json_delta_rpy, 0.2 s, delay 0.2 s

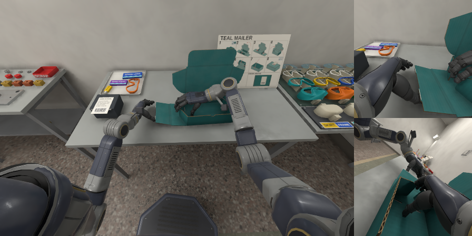R 544 19 36, -5 43 -90, -14 89 43, 75, tips 17 1 126, 21 89 125, 4 92 125, -12 93 121, -28 96 106. L 534 178 29, 45 -56 -70, -88 -41 -23, 96, tips 15 8 123, 21 -105 125, 5 -106 125, -13 -107 122, -28 -103 103. Base. Head 7 51. Camera 107 9 517, 63 7 -77, 11 -99 0

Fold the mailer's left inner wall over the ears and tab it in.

{"right": {"position": {"x": 1.3, "y": -9.2, "z": -3.8}, "rotation": {"roll": 1.3, "pitch": 0.2, "yaw": -0.1}, "grip": 0.48, "thumb": {"thumb_x": 0.0, "thumb_y": 9.6, "thumb_z": -0.4}, "index": {"index_x": 0.0, "index_y": -7.8, "index_z": 0.0}, "middle": {"middle_x": 0.1, "middle_y": -8.1, "middle_z": 0.1}, "ring": {"ring_x": 0.0, "ring_y": -8.2, "ring_z": 0.0}, "little": {"little_x": 0.5, "little_y": 12.7, "little_z": -3.2}}}
